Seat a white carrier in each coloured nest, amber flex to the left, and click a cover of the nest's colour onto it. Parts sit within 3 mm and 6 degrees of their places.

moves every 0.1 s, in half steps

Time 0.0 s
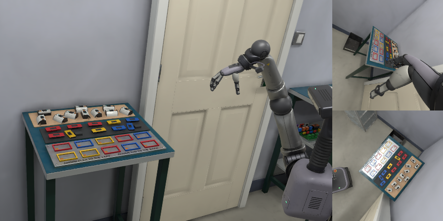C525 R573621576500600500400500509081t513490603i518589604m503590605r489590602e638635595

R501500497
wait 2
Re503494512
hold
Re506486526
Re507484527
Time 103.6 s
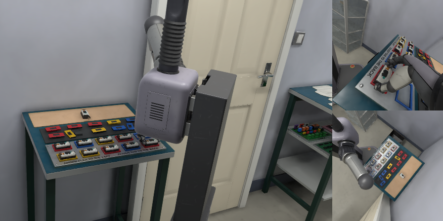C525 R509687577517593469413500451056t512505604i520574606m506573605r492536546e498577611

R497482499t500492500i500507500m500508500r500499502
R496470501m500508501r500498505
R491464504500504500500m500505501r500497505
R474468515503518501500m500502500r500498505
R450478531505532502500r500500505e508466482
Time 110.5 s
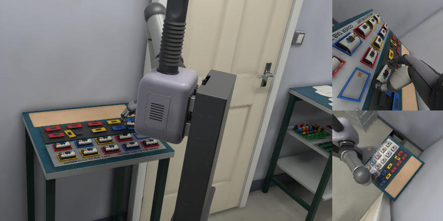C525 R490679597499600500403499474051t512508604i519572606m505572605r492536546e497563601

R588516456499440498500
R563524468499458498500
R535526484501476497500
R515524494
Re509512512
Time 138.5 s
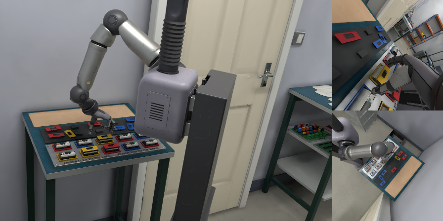C525 R455680573500600500587500550074t513496605i520583605m506583605r491534553e463570575

R371496528500494500500
R357500531500494500500e468556489
R351500532
R351500532
R356500532501498502500
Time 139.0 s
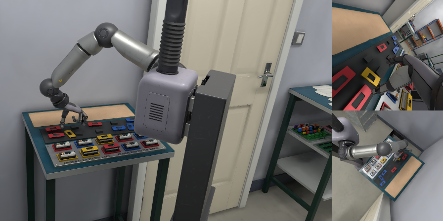C525 R424680580501600499585500552074t513496604i520583605m506583605r491534555e457582573

R366506530
R397514522
R430522513
R464524506
R486522501
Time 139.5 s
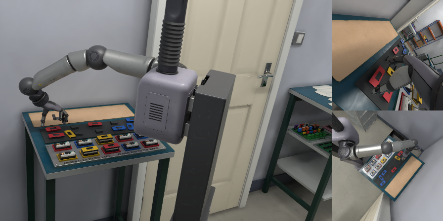C525 R406684584501600499585500553074t513496605i520583605m506583605r491534555e451603568

hold
hold
hold
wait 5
R504498499
hold
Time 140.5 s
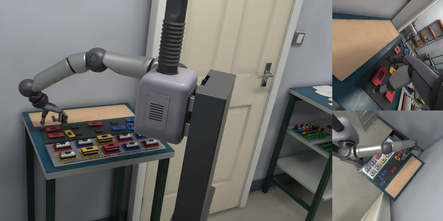C525 R406685584500600500585500553074t513496605i520583605m506583605r491534555e451605567

hold
hold
R504504499500498500500t500504500i500495500m500495500
R506512498t500505500
R506520498i500495500m500495500
R504522499502498499500t500504500i500495500m500495500
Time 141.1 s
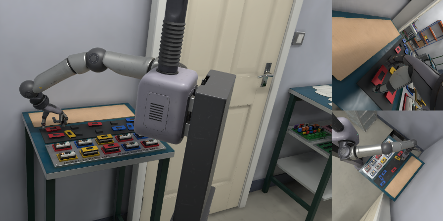C525 R407687584500600499584500554065t513500605i520578605m506578605r491534555e451605568

R502516499t500505500i500495500m500495500
R501510497i500495500m500495500
Rt500504500i500495500m500495500
Rt500501500i500499500m500499500
Rt500506500i500498500m500498500
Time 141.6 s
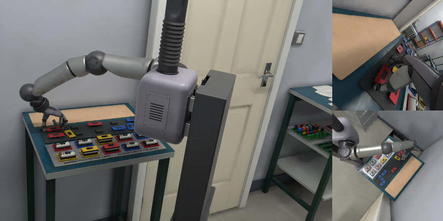C525 R407689584501600500584499554057t513503604i520573605m506573605r491534555e451608567

Rt500511500i499496500m500497500r500500498
Rt500513500i499495500m500495500
Rr500500498
Rt501512500i500493500m500493499r500500498
Rr500500498
Rr500500498
R502498499
R502490499r500500498
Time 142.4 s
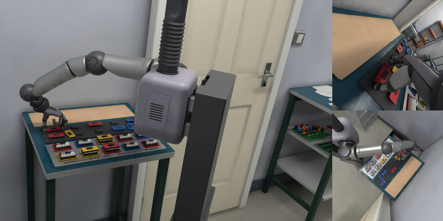C525 R407689584501600500584499554055t513505605i520572605m506573605r491534551e451607567

R502480499500498500500
R502466499500488500500
R502458499500472500500r500501498
R501456497500448500500e506422500
R501462497500426500500e512412497
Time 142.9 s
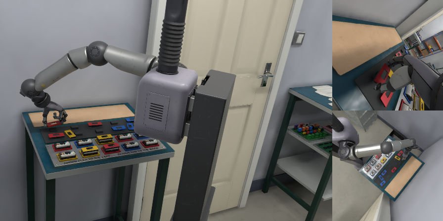C525 R406683584500600500572500570055t513505605i520572605m506573605r491535548e451599568

R501474497500412500500e515414494
R503486497500404500500t501513500r500501499
R503494497498402501500
R503496497498402501500
R505498496500402500500
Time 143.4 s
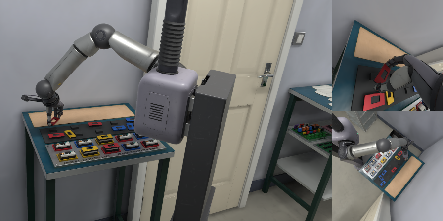C525 R406680584500600500509500600055t513505605i520572605m506573605r491536547e455582568

R504498494500402500500
R503498492500402500500e519452494
R503498492500402500500
R505498491500402500500
R508500488500402500500
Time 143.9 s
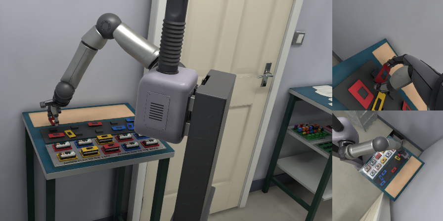C525 R407680583500600501440500580055t513505605i520572605m506573605r491536547e459573567

R509500486498402501500e533490566
R510500483498402501500e544498592
R510498481498402501500e551508605
R512496476500400500500e554516601
R515496468501400502500e555522594
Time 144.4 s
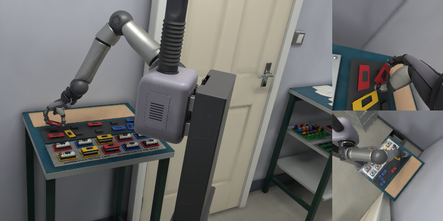C525 R409680579501600500402501521055t513505605i520572605m506573605r491536547e468572584

R520498458501402502500e551528583
R531498438501404502500
R543498418500410500500
R556498393500430500500
R562498380500452500500
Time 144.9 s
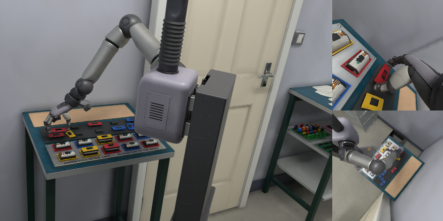C525 R418680564500600500409500458055t513505605i520572605m506573605r491536547e475576597

R554502392498476501500
R541506419
R525512455
R511514480
hold
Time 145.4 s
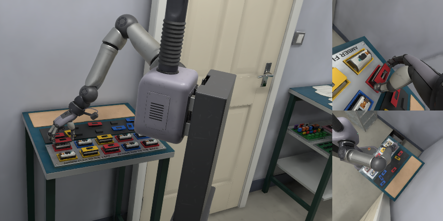C525 R424682551500600500412500452055t513505605i520572605m506573605r491536547e472576593

hold
hold
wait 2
R498500501500494500500
R497500499502490499500
R497502499502490499500
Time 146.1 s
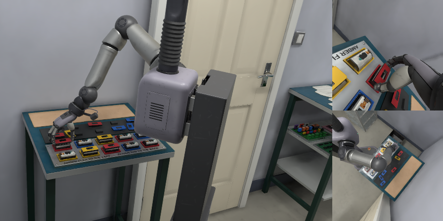C525 R424683551500600500413500451055t513505605i520572605m506573605r491536547e472578594

R499504498
R499506498
R499508498
R499508498
R501508497
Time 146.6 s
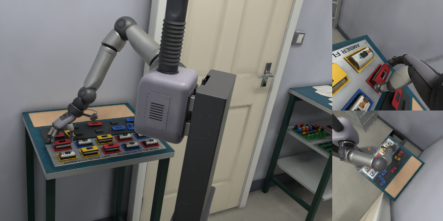C525 R424684551500600500415500447055t513505605i520572605m506573605r491536547e471579594

hold
hold
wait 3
Rt501506500i500497500m499497500
Rt500500499i500499500m500499500
R499496498t500498500i500502500m500502500
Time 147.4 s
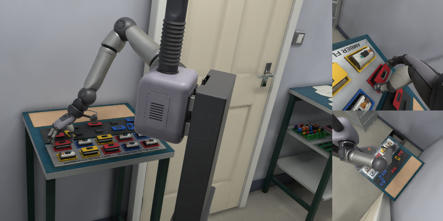C525 R424685551500600500415500448057t513504605i520573605m505573605r491536547e471579594

Rt500498500i500503500m500503500
R501490497t500497501i500504500m500504500
R502482499500502500500
R502474510500508500500t500499500i500503500m500503500r500499504
R502470525500518500500
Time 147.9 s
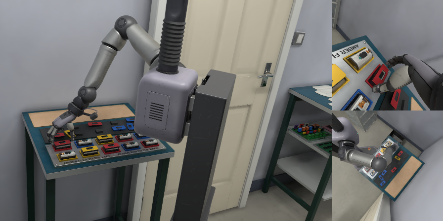C525 R424683551500600500414500449065t513500605i520577605m506577605r491536548e472577594

R503474555500536500500r500499504
R502482581500554500500r500499504
R505492604500568500500r500499504
R503498615500576500500
R503500620500578500500r500499502e525492514
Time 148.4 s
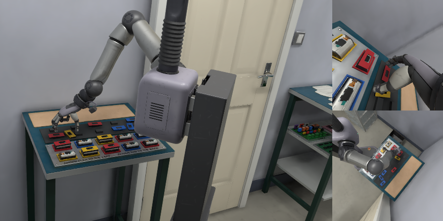C525 R424679568500600499401500485065t513500605i520578605m506578605r491534554e478572597

R503500620502580499500e522492511
R503498620502580499500e512494504
R505498619502580499500
R505498621502578499500
R505500619502578499500
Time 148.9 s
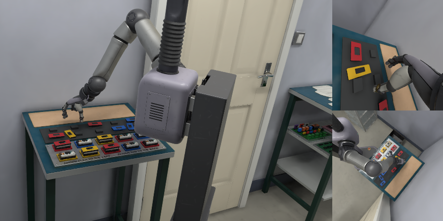C525 R425679594500600499409500542065t513500605i520578605m506578605r491533555e481571598

R503498615502576499500
R503498604502570499500
R502498579502554499500
R502498553503536501500
R500498526503518501500
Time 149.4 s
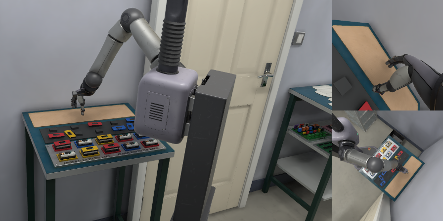C525 R425679615500600500438500578065t513500605i520578605m506578605r491533555e477570593

R502498510
R501498502500502500500
Re504502505
hold
hold
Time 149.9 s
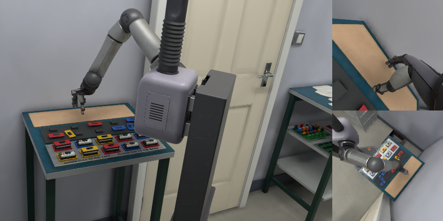C525 R425679617500600500441500581065t513500605i520578605m506578605r491533555e476571593

R501498497
B500501500
B498509500
B494522500
B489538500
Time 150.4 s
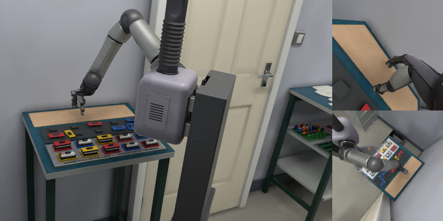C525 R425680614500600499441500581065t513500605i520578605m506578605r491533555e476571590

B486550500
B485556500
B485555500
B487548500
B490536500
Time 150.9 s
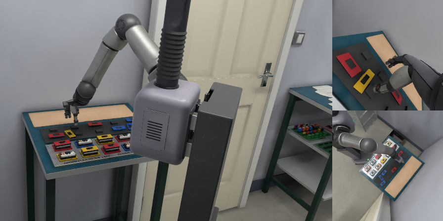C525 R424679585500600500441500580065t513500605i520578605m506578605r491533555e476571562

B495520500
hold
hold
hold
hold
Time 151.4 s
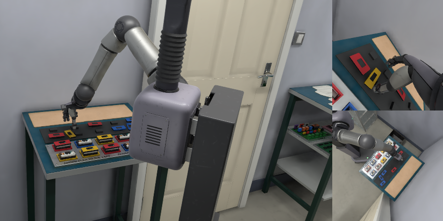C525 R424680581500600500441500581065t513500605i520578605m506578605r491533555e476571557

hold
hold
hold
hold
R500506500
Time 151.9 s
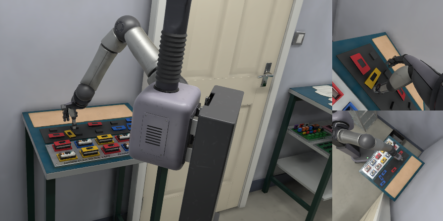C525 R424679581500600500441500581065t513500605i520578605m506578605r491533555e476571557

R499512498
R499522498
R499526498
R499526498
R501522497
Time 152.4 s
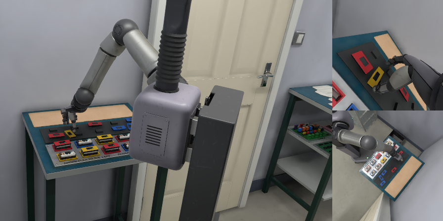C525 R424684581500600500441500581065t513500605i520578605m506578605r491533555e474574559

R501514497
hold
hold
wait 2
R501502497
R500508496
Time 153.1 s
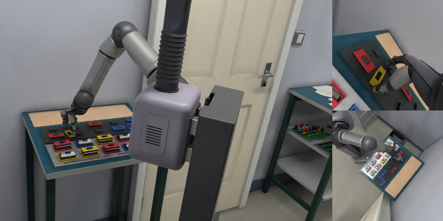C525 R424686581500600500441500581065t513500605i520578605m506578605r491533555e474576559

R500518496
R500522496
R501522497
R501518497
hold
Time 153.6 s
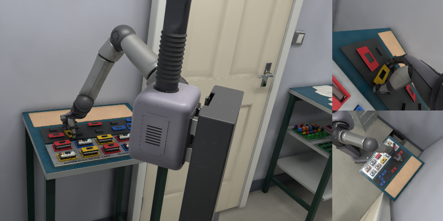C525 R424690580500600500441500581065t513500605i520578605m505578605r491533555e473580560

R501506497
hold
Rm500501501
hold
Rt500504500i500496500m500496501
R501502497i500495500m500495501
R501500497t500504500i500495500
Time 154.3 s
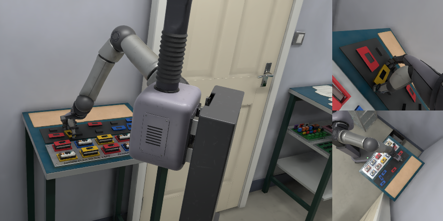C525 R424690580499600501441499581062t513502605i520575605m505577605r491533555e473580561

R501500497t500505500i500495500m500495500
Rt500501500i500499500m500495500
Rt500499500m500495500
Rm500495500
Rm500495500
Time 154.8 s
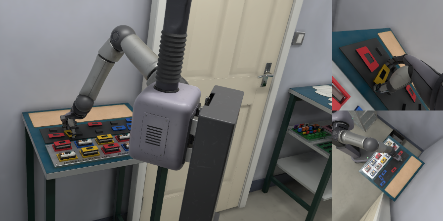C525 R424690580500600500441499581059t513502604i520574605m505573605r491533555e473580560

Rt500501500m500499500
Rt500504500i500499500
Rr500501499
Rr500501498
Ri500498500
R501492497t500502500
R500484496
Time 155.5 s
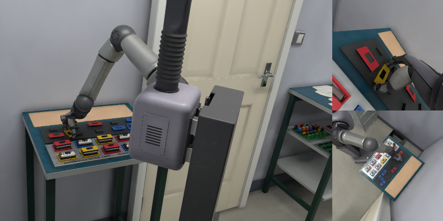C525 R424690580500600500441500581058t513503604i520573605m505573605r491534553e473580560

R502470488500508500500
R504460477500522500500
R507454458500544500500
R511456442500564500500e472464442
R514468428499578498500e468478442
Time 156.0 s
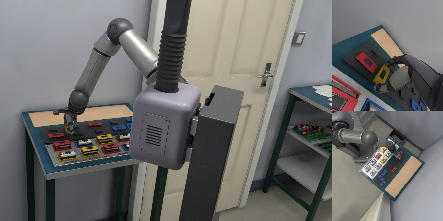C525 R425682573499600500464500593058t513503604i520573605m505573605r491534553e470573553

R517482420499586498500e465496450
R518492415499590498500
R518498415499592498500
R517500413499590498500
R518500415499590498500
